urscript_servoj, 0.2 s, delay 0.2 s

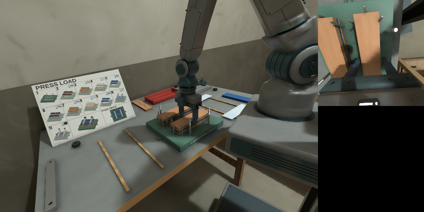R joints -41 27 -21 139 32 18 95, 360 126 71, 0 0 -100, -98 22 0, 66. Torso joints 586. Base. Camera 61 612 404, 63 -65 -42, -75 -66 -10
servoj([-0.7235, 0.4735, -0.3619, 2.4323, 0.5632, 0.3103, 1.6513])
rq_move(101)
set_torso([0.586])
set_base([0.000, 0.000, 0.0000])

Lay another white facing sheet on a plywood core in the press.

servoj([-0.7682, 0.4416, -0.4106, 2.4326, 0.5282, 0.3472, 1.6854])
rq_move(102)
set_base([0.000, 0.000, -0.0002])
